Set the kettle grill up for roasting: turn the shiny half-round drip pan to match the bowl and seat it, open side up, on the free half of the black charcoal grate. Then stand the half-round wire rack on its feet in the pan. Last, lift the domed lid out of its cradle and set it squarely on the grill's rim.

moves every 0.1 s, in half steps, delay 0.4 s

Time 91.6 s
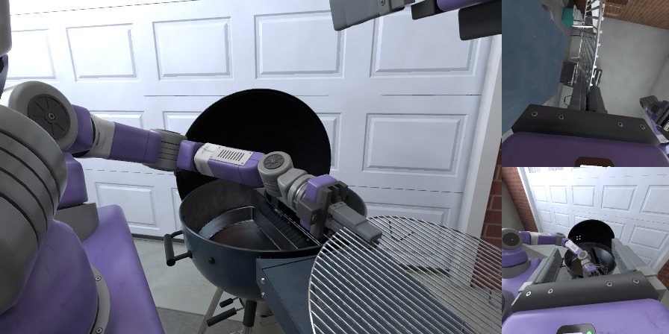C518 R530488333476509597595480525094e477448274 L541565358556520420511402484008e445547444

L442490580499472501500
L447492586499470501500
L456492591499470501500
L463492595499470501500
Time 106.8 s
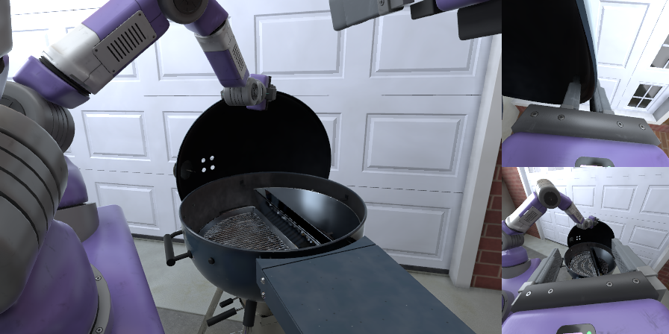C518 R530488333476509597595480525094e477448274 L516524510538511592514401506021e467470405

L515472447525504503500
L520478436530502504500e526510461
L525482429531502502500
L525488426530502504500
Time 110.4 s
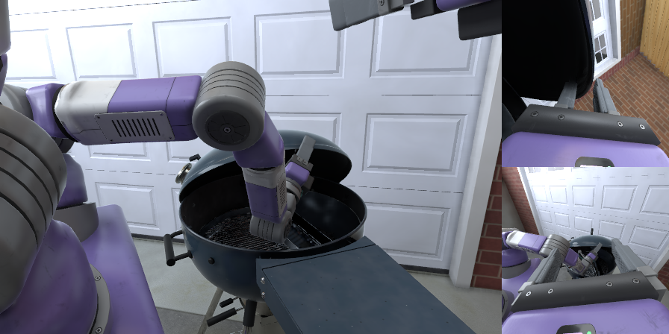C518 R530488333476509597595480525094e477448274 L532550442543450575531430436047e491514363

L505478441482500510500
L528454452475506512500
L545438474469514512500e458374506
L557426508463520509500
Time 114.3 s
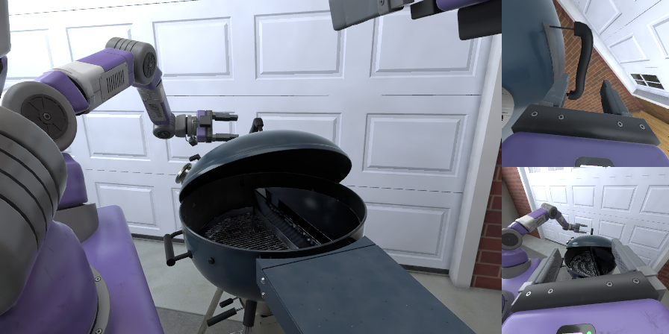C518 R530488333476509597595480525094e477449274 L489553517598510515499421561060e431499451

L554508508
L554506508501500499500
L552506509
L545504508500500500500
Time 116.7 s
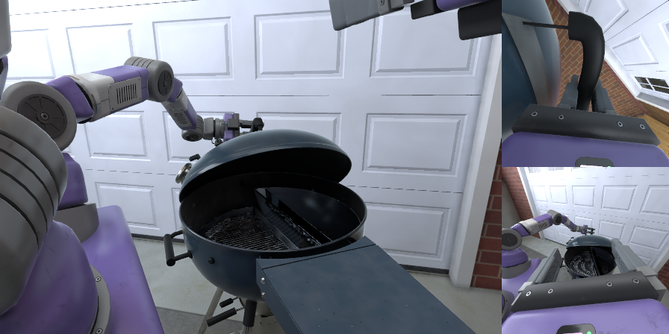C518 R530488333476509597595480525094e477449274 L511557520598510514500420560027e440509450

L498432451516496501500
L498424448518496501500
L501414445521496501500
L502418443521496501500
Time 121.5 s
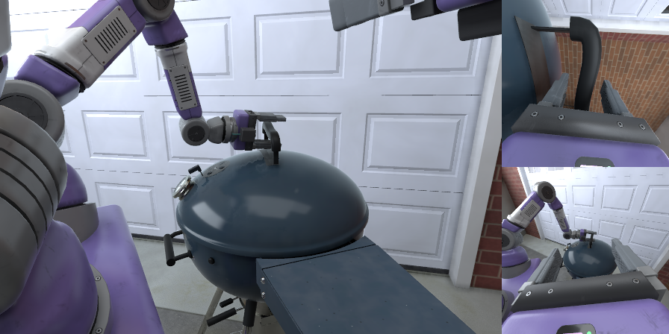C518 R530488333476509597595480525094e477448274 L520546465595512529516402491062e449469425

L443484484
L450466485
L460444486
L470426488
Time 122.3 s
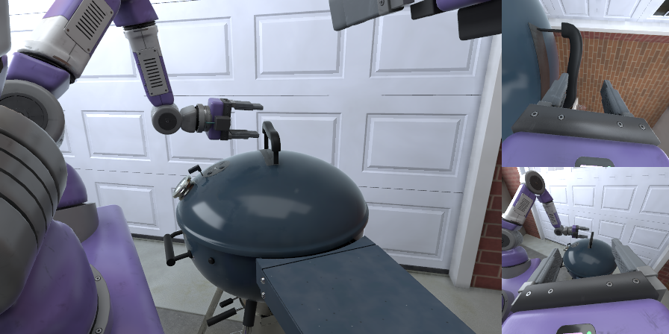C518 R530488333476509597595480525094e477448274 L504533460595512529516402491062e431456420

hold
hold
hold
hold
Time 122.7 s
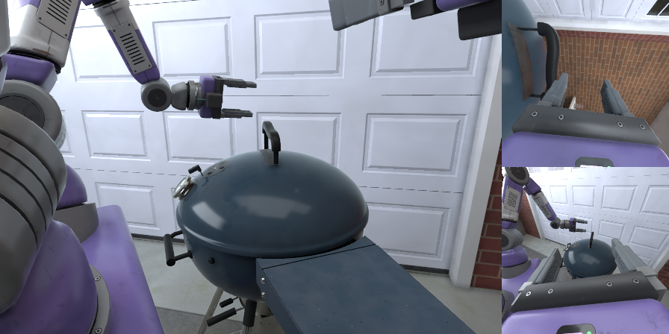C518 R530488333476509597595480525094e477448274 L501523459595513529516402491062e420451415

hold
hold
hold
hold
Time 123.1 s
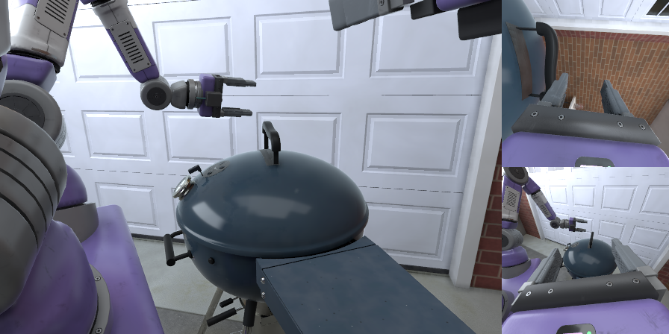C518 R530488333476509597595480525094e477448274 L501523459595512529516402491062e420451415

hold
hold
hold
hold
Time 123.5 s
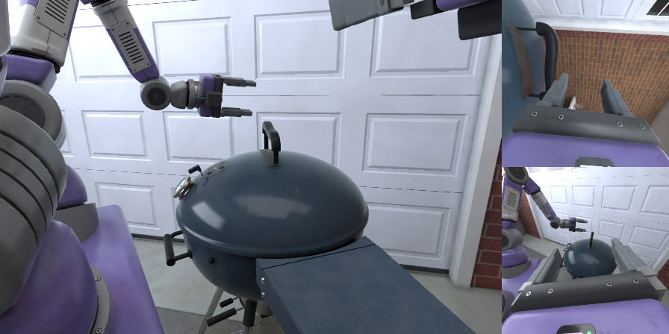C518 R530488333476509597595480525094e477448274 L501523459595512529516402491062e420451415

done
